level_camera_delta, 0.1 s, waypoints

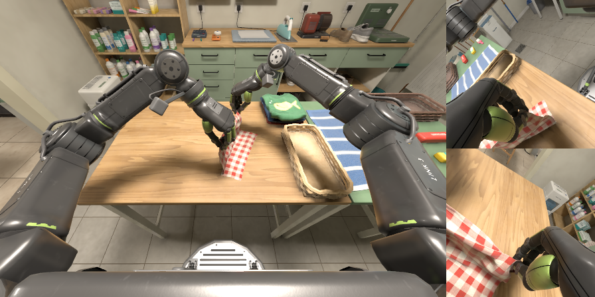R 66 360 498, -1 100 -2, -94 0 34, 0, tips 17 49 120, 22 60 126, 4 53 123, -13 52 122, -27 54 109. L -13 329 293, -1 100 1, -95 -1 31, 0, tips 17 -49 120, 22 -61 126, 4 -56 124, -13 -53 122, -28 -54 109. Base. Head 0 50. Camera 479, 0 77 64, 100 0 0

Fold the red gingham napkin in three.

R512504495499499500500t501521488i498480492m500495498r500501500l500500500 L513503495500499499500t502480489i498520492m500507496r500499500l500499500 B500500500 E501500
